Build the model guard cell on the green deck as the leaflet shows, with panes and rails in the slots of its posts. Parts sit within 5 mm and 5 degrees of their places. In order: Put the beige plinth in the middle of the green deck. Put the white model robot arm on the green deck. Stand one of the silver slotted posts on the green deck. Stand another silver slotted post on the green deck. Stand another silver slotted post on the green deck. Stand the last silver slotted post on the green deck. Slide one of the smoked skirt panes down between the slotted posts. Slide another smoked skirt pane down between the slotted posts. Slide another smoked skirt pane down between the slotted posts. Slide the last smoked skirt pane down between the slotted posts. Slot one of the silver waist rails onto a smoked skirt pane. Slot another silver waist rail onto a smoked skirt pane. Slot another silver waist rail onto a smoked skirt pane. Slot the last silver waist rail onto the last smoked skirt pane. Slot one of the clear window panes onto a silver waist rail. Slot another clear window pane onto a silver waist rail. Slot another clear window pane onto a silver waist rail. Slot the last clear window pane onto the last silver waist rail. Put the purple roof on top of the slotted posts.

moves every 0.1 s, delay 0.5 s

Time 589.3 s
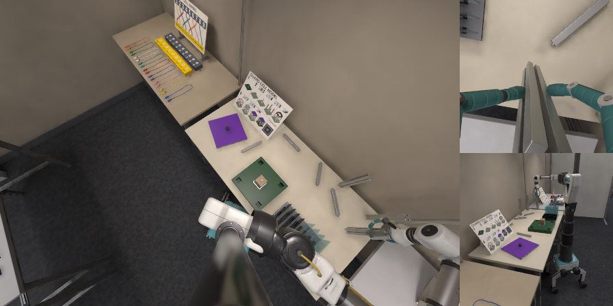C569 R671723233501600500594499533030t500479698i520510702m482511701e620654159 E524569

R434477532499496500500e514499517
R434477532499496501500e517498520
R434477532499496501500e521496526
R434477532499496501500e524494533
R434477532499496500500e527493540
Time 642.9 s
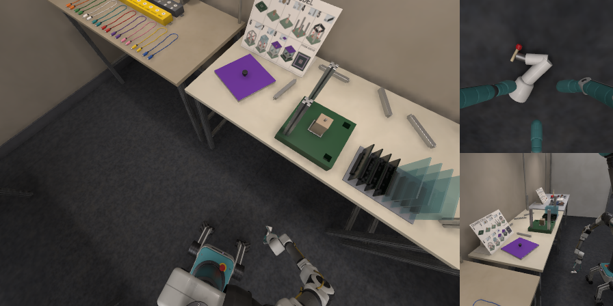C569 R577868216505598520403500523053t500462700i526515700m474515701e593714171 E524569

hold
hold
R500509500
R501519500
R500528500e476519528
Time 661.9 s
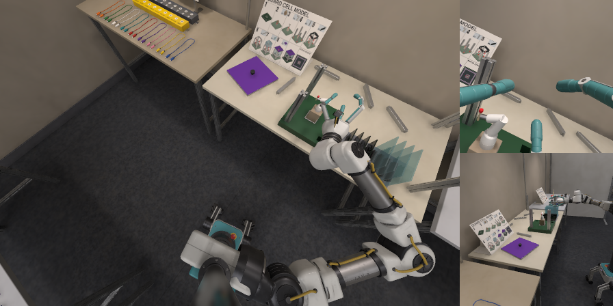C569 R615633357549509587586511450060t500462699i531518700m469518700e631641223 E524569

R498472500e496476495
R499474500e496478495
R499472500e496477495
R499470500e496476495
R498470500e496474496
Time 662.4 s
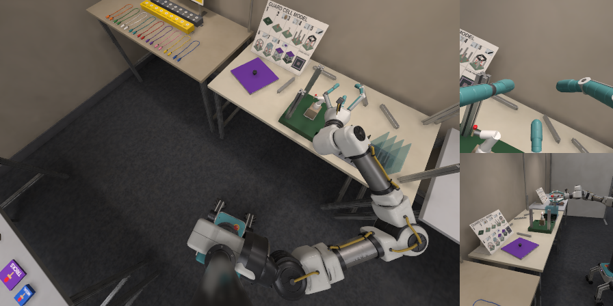C569 R622634372549509587586511450060t500462699i531518700m469518700e635645236 E524569

R498471500e496475495
R498472500e497475496
R499472500e497477496
R499471500e497476497
R499471500e498475496
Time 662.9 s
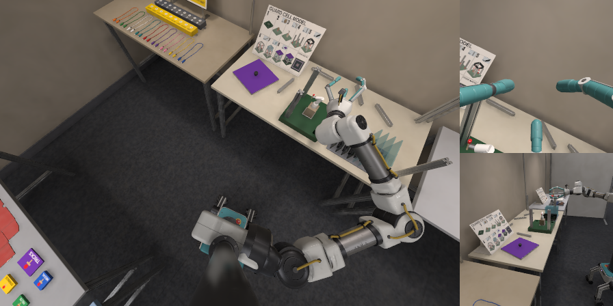C569 R626635381549509587586511450060t500462699i531518700m469518700e637646244 E524569

R499470500e498475497
R498473500e498478497
R498474500e498479498
R498472500e498477498
R498470500499500500500e498475497
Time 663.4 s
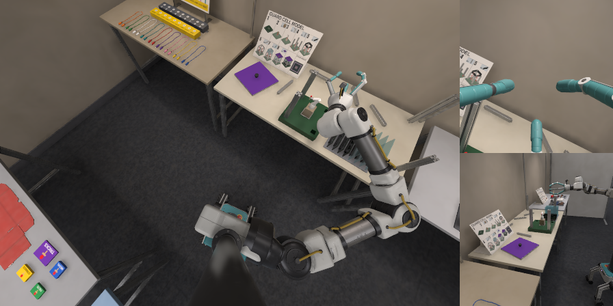C569 R629636388549509587586511450060t500462699i531518700m469518700e638646250 E524569

R498468500e499475498
R498468500e499475498
R499469500e499475498
R499469500e500476498
R499472500e500479498
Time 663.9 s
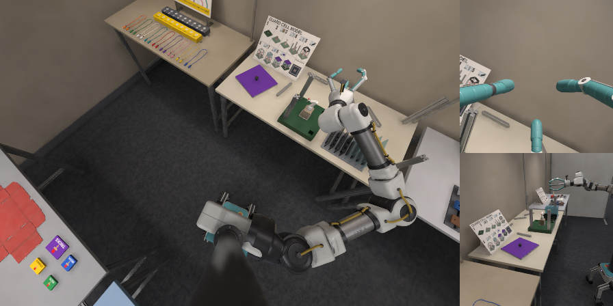C569 R631636393549509587586511450060t500462699i531518700m469518700e639649254 E524569

R498473500e500480498
R498475500e500480498
R498476499e500481497
R498479499e500485498
R498484499
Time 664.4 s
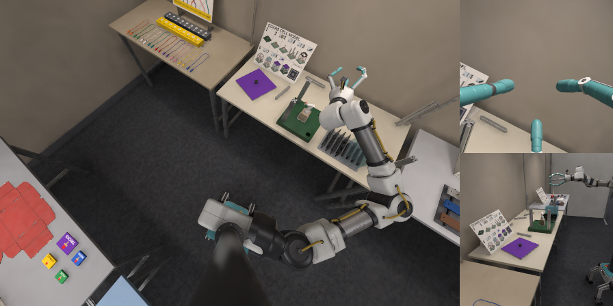C569 R632636395549510587586510450060t500462699i531518700m469518700e639650257 E524569

R498489500e500497499
R498492500e501501498
hold
R498497499
hold
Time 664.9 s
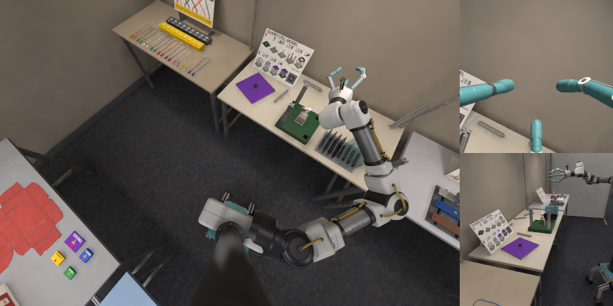C569 R632639396549510587586510450060t500462699i531518700m469518700e639654258 E524569

hold
R497505496498500503500t500502500
R496514491496500507500t500503500i496498499m504498499
R495526485492501512500t500507499i490494498m509494498
R493535479490502515500t500501500i499499500m501499500
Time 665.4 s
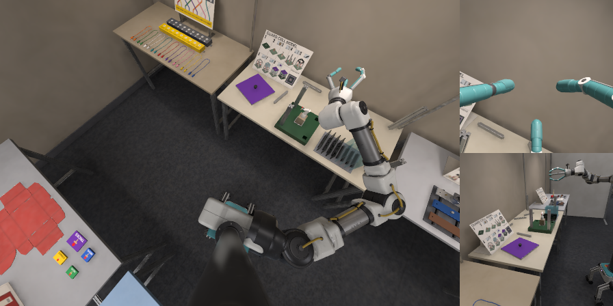C569 R632639396549510587586510450060t500462699i531518700m469518700e639656258 E524569

R491542474487503518500i504502501m496502501
R489546470486503519500
R488547466485504520500
R486546463485504521500
R485544460485505521500
R483543458484506520500
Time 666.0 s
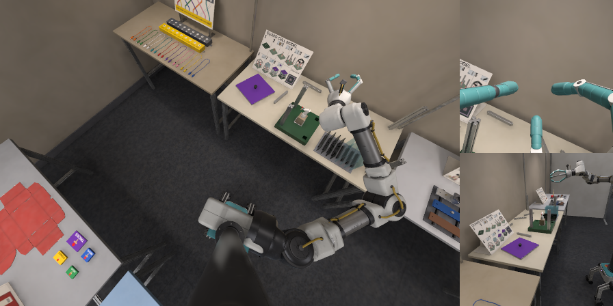C569 R631650390547526584583518448053t500465699i528516699m472516699e640657256 E524569

R482540456484507519500
R480539454483507519500
R479537451483508519500
R478535449483508519500
R477532447483509518500
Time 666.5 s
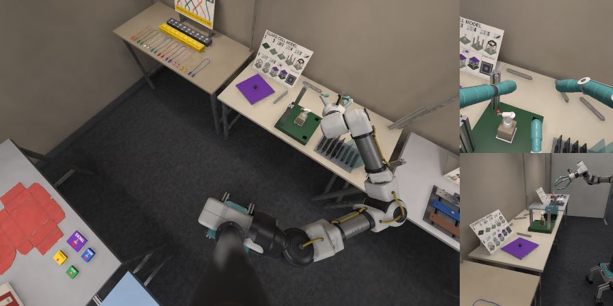C569 R626671375541554574573529438058t500464699i530517700m469517700e641659251 E524569

R477529445482509517500
R476526443482510517500
R475524442482510516500e502501486
R474521441481511516500e503501485
R473518440481511515500e504499483
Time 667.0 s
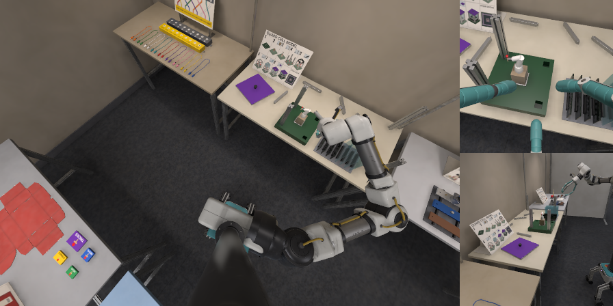C569 R617688355530578555558531425058t500464699i530517700m469518700e642661246 E524569

R472514439481511514500e505493481
R473512439481511514500e504488480
R474507441481510512500e505484479
R476505447483509511500
R480502457486508509500
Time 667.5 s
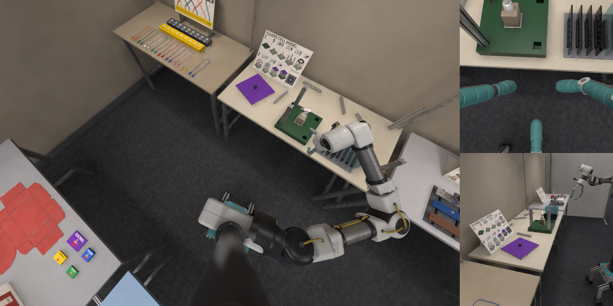C569 R607699330517594531540522411058t500464699i530517700m469518700e643662242 E524569

R485501468489506507500e502494486
R490499480
hold
hold
R498499499
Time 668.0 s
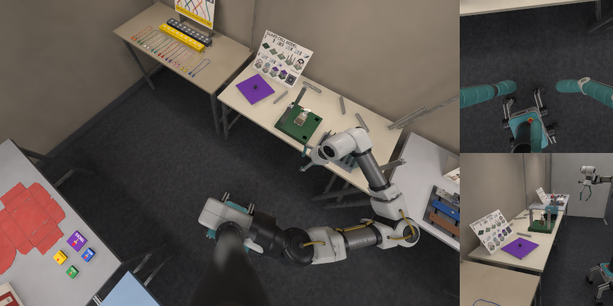C569 R598703308505600508526507404058t500464699i530517700m469518700e645658235 E524569

hold
hold
hold
hold
B503497501
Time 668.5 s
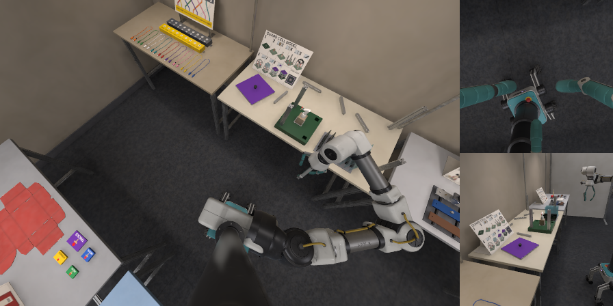C569 R594704301500600501522501403058t500464699i530517700m469518700e645657234 E524569

B508493502
B514488503
B520483504
B526477505
B531473506
B536469507
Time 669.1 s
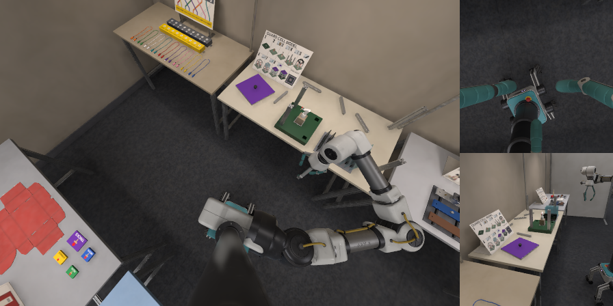C569 R595704301500600500522500403058t500464699i530517700m469518700e647657234 E524569

B540465509
B544462510
B548459510
B551457510
B554455511
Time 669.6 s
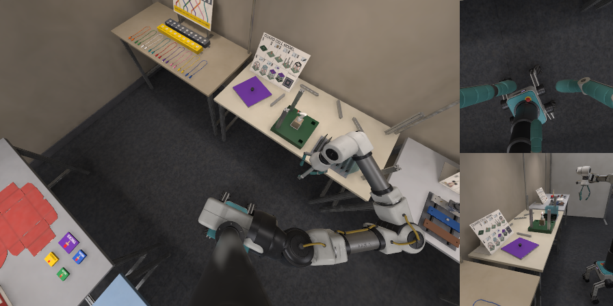C569 R596704301500600500522500402058t500464699i530517700m469518700e647657232 E524569

B555453512
B556452512
B557451512
B557452512
B556452511
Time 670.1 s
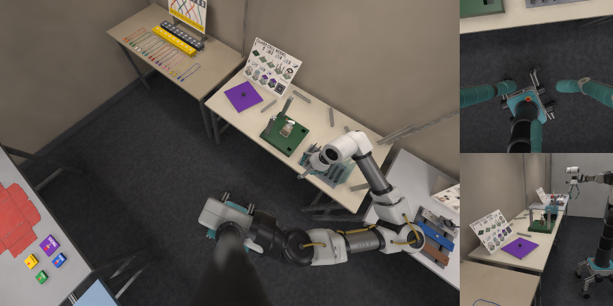C569 R596704301500600500522500402058t500464699i530517700m469518700e649657235 E524569

B554454511
B552455511
B549458511
B546461510
B542464509
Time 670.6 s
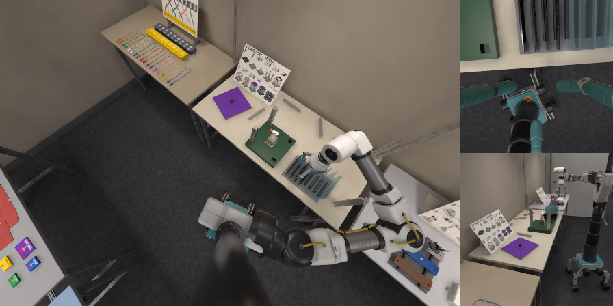C569 R595704301500600500522500403058t500464699i530517700m469518700e645657233 E524569

B538468507
B533472507
B527476506
B522480505
B517486503
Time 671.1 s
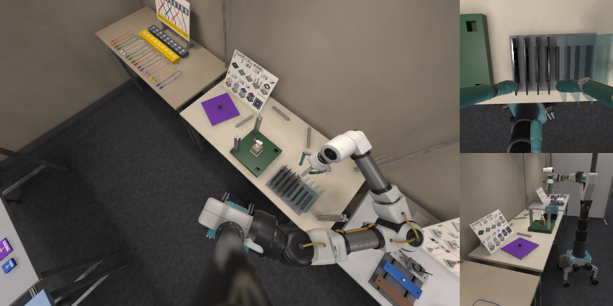C569 R594704301500600500522500403058t500464699i530517700m469518700e644657234 E524569

B511491502
hold
hold
hold
hold
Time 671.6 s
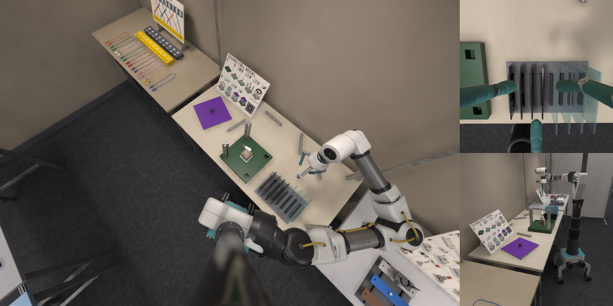C569 R593704302500600500522500403058t500464699i530517700m469518700e644657235 E524569

hold
hold
hold
hold
hold
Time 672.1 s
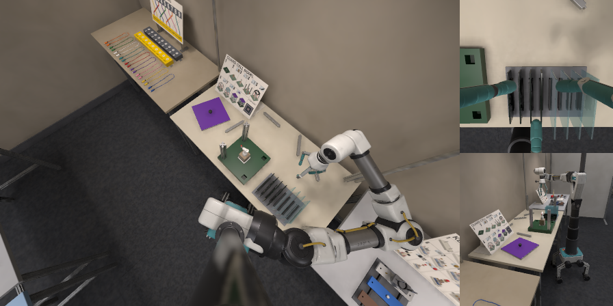C569 R594704302500600500522500403058t500464699i530517700m469518700e645657235 E524569

hold
R502500489
R505502476
R511504459
R514506446
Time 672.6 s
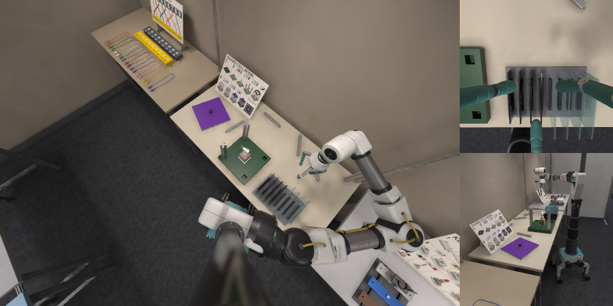C569 R595704301500600500522500403058t500464699i530517700m469518700e645657234 E524569

R518507436
R519508431
R520508429
R520508428
R520508428e450465393
R519508428
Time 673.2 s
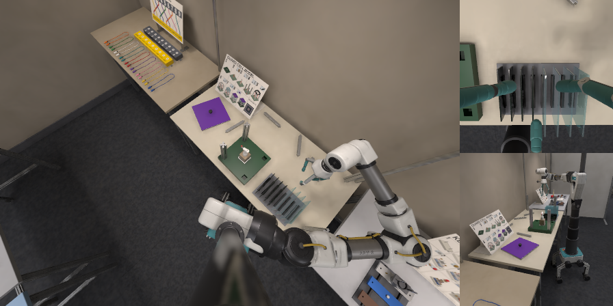C569 R599706286500600501522501403058t500464699i530517700m469518700e645655213 E524569

R519508428
R519508428
R518507432
R517506438e426488442
R514505451
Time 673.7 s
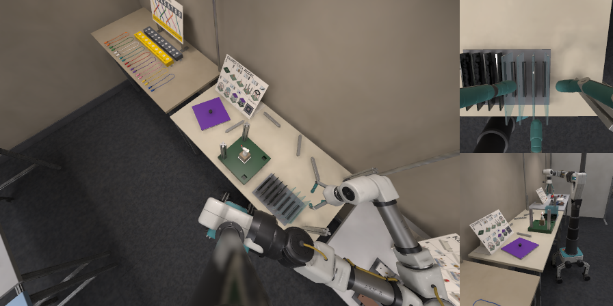C569 R608710259500600501522501403058t500464699i530517700m469518700e631643173 E524569

R510504464
R506502479
hold
hold
hold
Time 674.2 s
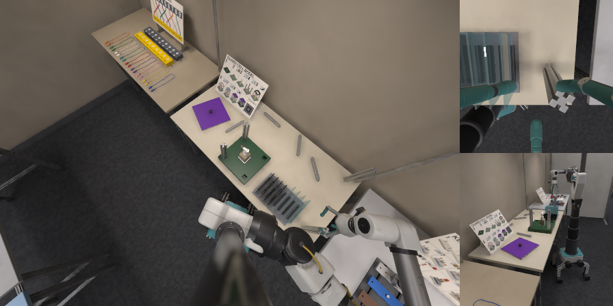C569 R616713235500600501522501403058t500464699i530517700m469518700e602635145 E524569

hold
R499499501
hold
hold
R500500502
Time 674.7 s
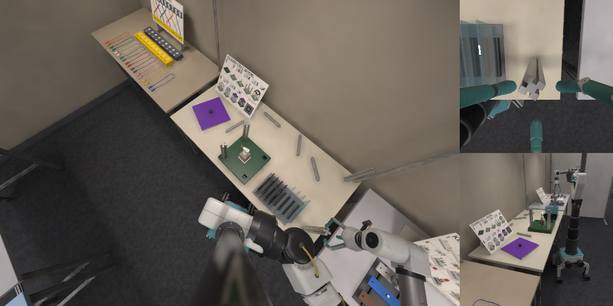C569 R618714227500600501522501402058t500464699i530517700m469518700e596634141 E524569

R500500503
hold
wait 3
R499507503499500500500
R499516505
R499529505
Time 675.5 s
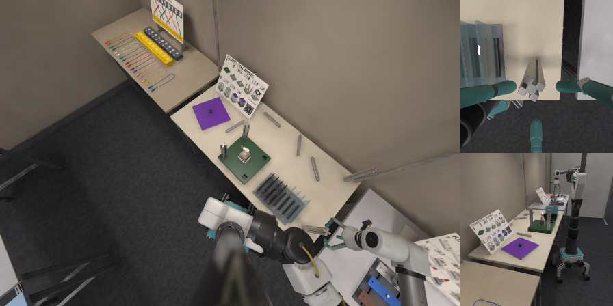C569 R618714228500600501522501403058t500464699i530517700m469518700e597634142 E524569

R499538504
R499545502e511506506
R499547501e512508506
R499545500e512508507
R499539500e511506507
R499530500e509504506
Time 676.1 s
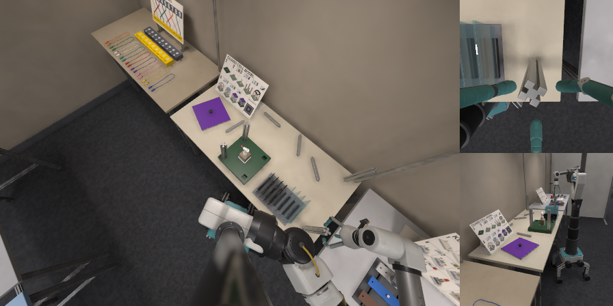C569 R618720229500600500522500402058t500464699i530517700m469518700e600634144 E524569

R499522501e507503504
R499513501e504503503
hold
hold
hold
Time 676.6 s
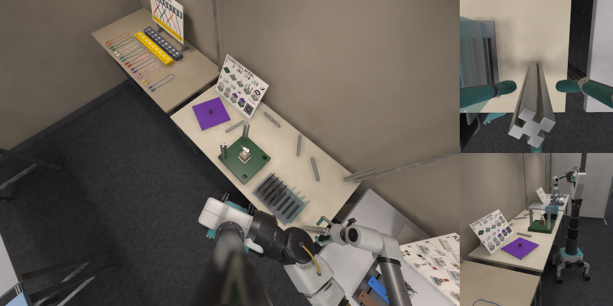C569 R618738229500600500522500403058t500464699i530517700m469518700e605637146 E524569

hold
Rt500511501i490494501m510494501
hold
Rt500511500i489494500m511494500
Ri490494499m510494499
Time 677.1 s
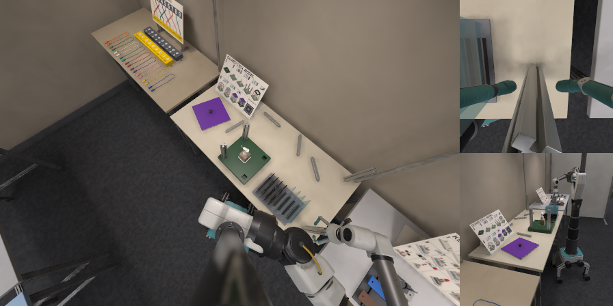C569 R618743229500600500522500403058t500464699i530517700m469518700e606637147 E524569

Ri492495499
Rt500504499i487493498m512494498
Rt500507498i485493496m515493497
Rt500509498i482493495m516494496
Rt500511497m518494494
Rt500512496i481494494m519495494
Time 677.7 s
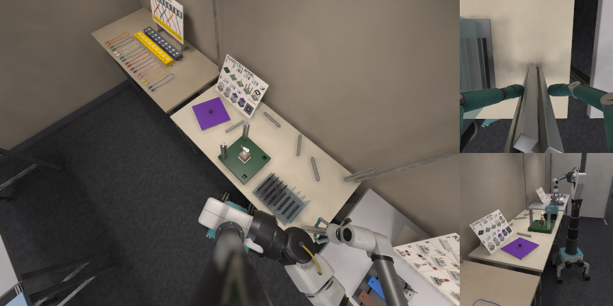C569 R618743229500600500522500402033t500476700i520511701m480511701e606637147 E524569

Rt500513496i481495494m519495494
hold
R498499501
hold
R498495501
R499486501
R499473501
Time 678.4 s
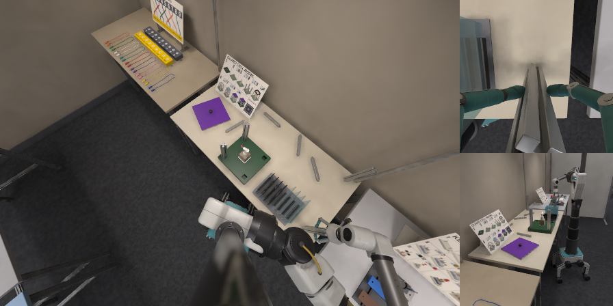C569 R618743229500600500522500402031t500479699i519512701m482512701e606637147 E524569

R499459501
R499446501e483496490
R499436501e482496489
R498429503500499500500e486496492
R496426506e495496499
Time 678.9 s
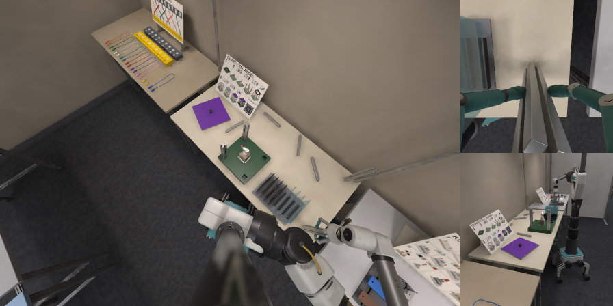C569 R618739229500600500522500402031t500480699i519512701m482512701e605636147 E524569

R491429516499498500500
R486434528499496501500
R481446541499494501500
R476461553499493502500
R472477562499492502500
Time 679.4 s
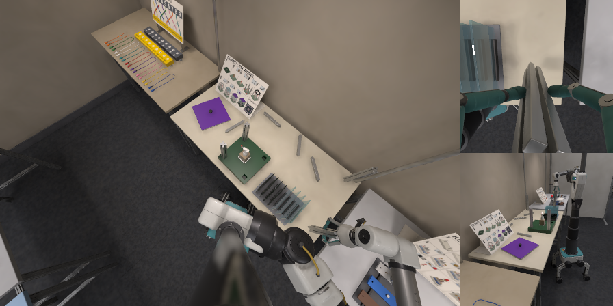C569 R618713230500600500523500403031t500480699i519512701m482512701e599634143 E524569

R469491567499492502500
R468501569499491501500
R468507569500491501500
R467509568500491502500
R466510568500491502500e534548606
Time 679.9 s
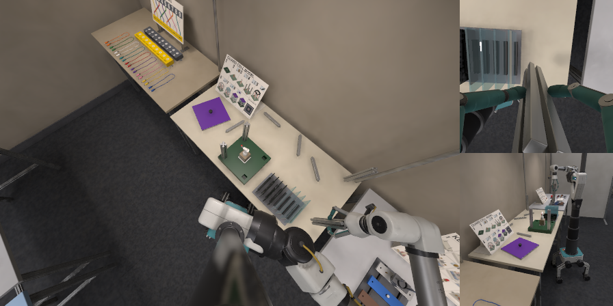C569 R611696245499600499530499405031t500480699i519512701m482512701e618634159 E524569

R465510568500491502500e521542602
R465509568500491501500e510527596
R465509567500491501500e502508585
R466509566500491501500e497494575
R467509566500491501500e494486567
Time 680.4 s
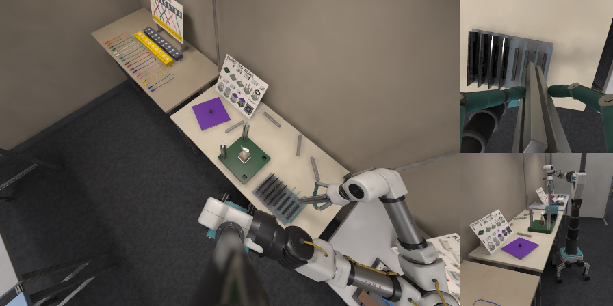C569 R599698271497600497541499409031t500480699i519512701m482512701e642652201 E524569

R468509565500491501500e490490564
R468510566501491501500e486494562
R468511566501491502500e482493560
R468513565501491502500e479494557
R469516565501491502500e476499555
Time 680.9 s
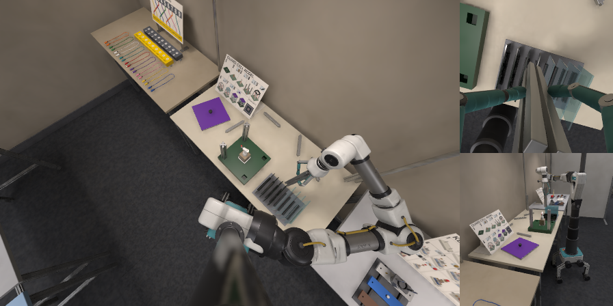C569 R585703300495600495553498415031t500480699i519512701m482512701e644657238 E524569

R470522562501492501500e474507552
R471531558501492501500e473513547
R476540548501494501500
R481546535501495501500
R488546521
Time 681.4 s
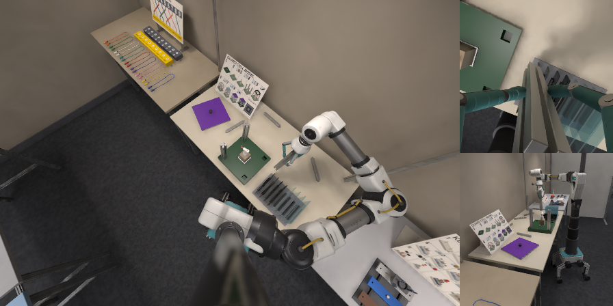C569 R573709326494600494564499423031t500480699i519512701m482512701e637655264 E524569

R494539510
R497527503
R498514500
hold
hold
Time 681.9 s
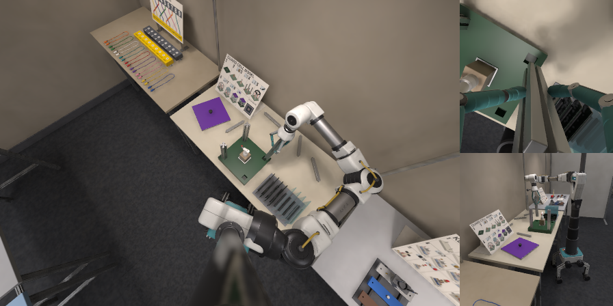C569 R566725342493600493569500428031t500480699i519512701m482512701e628660278 E524569

hold
hold
hold
R498498499
R498498498
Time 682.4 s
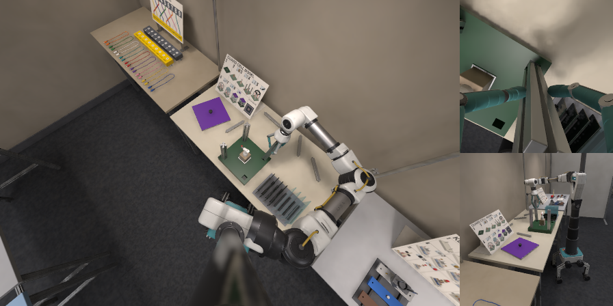C569 R566730342493600494569501428031t500480699i519512701m482512701e627664278 E524569

hold
R498498498
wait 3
R498500499501501501500
R498502498501502502500
R499503498
R499503499
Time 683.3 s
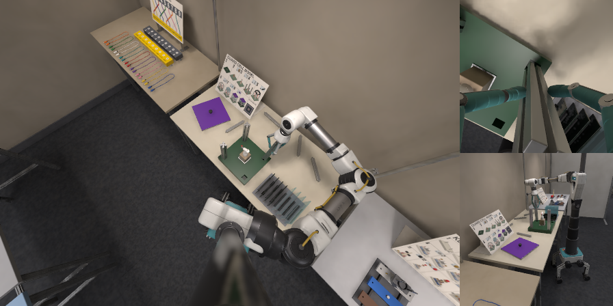C569 R565730342493600494569501428031t500480699i519512701m482512701e627664278 E524569

hold
R499501500
R500500499
R501500499
R502499499
R502499499
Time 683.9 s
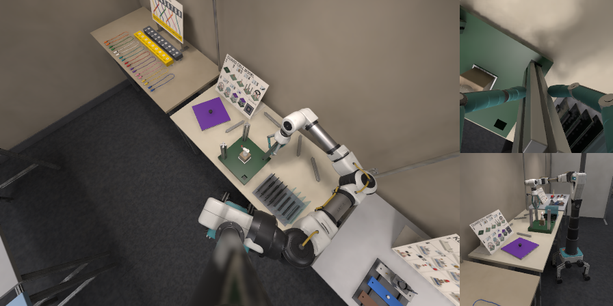C569 R565732342491599495568503427031t500480699i519512701m482512701e628665277 E524569

R501499499
R500500499501500499500
R497501499501500498500
R493502500500500496500
R488503500500500494500
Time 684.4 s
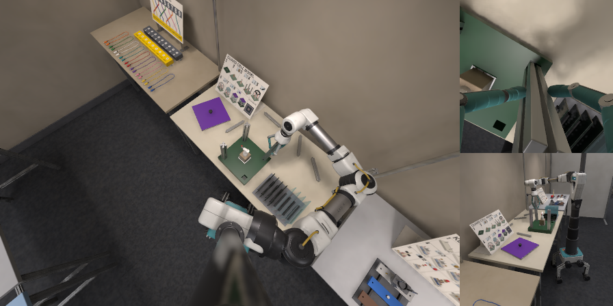C569 R566733342491599495568503427031t500480699i519512701m482512701e628665276 E524569

R485503500500500492500
R483505500500500492500
R483507500500500492500
R488510500
R493512499
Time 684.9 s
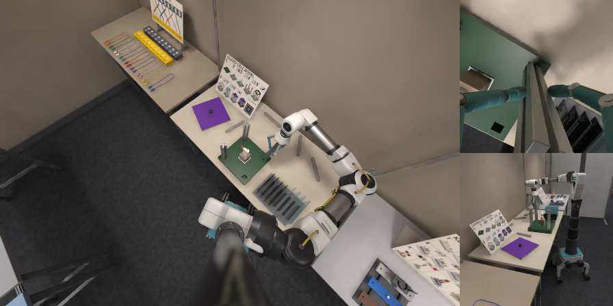C569 R565734342495600496568500427031t500480699i519512701m482512701e627665278 E524569

R497512499
R498511499
R498509499
R498506499
hold
